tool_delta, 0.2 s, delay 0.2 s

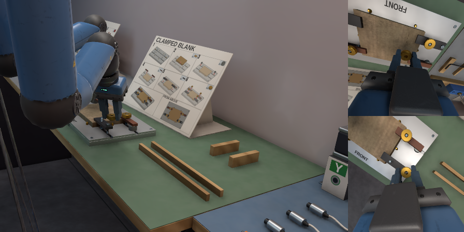R -152 344 1016, 7 91 40, 98 0 -18, 28. L -244 344 1216, 0 100 0, -63 0 78, 28. Base. Camera 429, 3 31 95, 100 -8 0

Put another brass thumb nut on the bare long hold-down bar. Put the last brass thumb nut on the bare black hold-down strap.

R500501499500500500472 L500499499500500500472 B463546501
